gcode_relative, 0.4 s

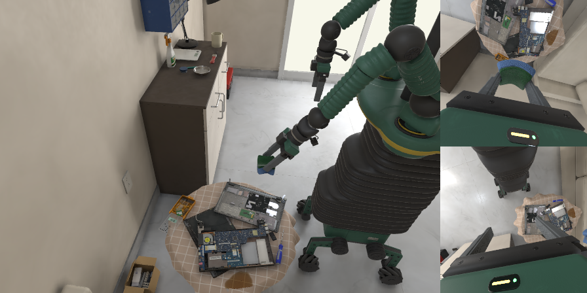R 380 -39 1074, 0 0 -100, 0 100 0, 110. L 563 303 949, 57 5 -82, -7 100 1, 63. Base. Camera 606 1130 1742, 12 -74 -66, -99 -16 0

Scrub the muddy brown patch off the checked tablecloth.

T1 G91 G1 X-0.1 Y1.7 Z0.1
T2 G91 G1 X-0.1 Y1.5 Z-0.4 A0.0 B0.0 C0.0 S61.8
M100 (base) -6.0 116.5 0.0
